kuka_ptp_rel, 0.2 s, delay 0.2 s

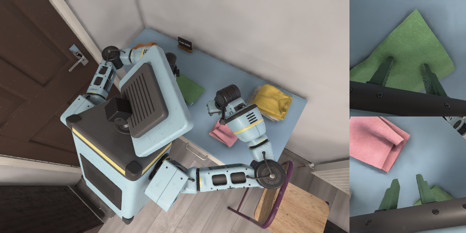R joints 132 56 -81 117 106 -95 19, 448 -229 959, 0 14 -99, -70 71 10, 34. L joints 126 28 -96 94 88 -86 11, 553 122 841, 7 4 -100, 82 56 9, 56. Torso joints 323. Base. Camera 99 -324 1746, 26 30 -92, 58 -81 -10

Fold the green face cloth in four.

L: PTP_REL {A1 -0.09, A2 0.10, A3 0.15, A4 -1.06, A5 0.11, A6 -0.02, A7 -1.24}
L: GRIP(81.3)
